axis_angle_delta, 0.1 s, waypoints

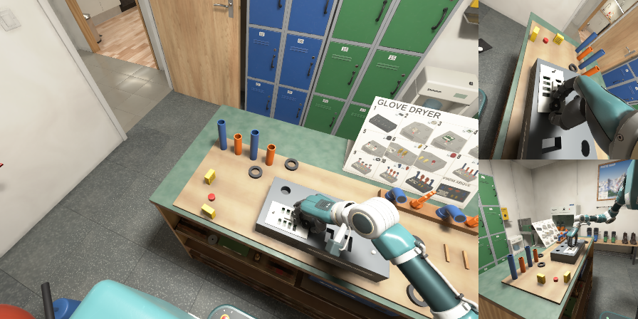R 430 -58 105, 0 -2 -100, 41 91 -2, 34, tips 14 23 124, 24 71 125, 6 72 125, -10 40 66, -22 39 60. Base. Camera 122 25 732, 56 25 -79, 40 -92 0

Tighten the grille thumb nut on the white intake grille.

position: 0.1 0.0 0.1; rotation: 0.01 0.01 1.00 53.9; gripper: 3.4; thumb: -0.1 0.0 0.0; index: 0.0 0.0 0.0; middle: 0.0 0.1 0.0; ring: 0.0 0.0 0.0; little: 0.0 0.0 0.0
base: 0.0 0.0 0.0
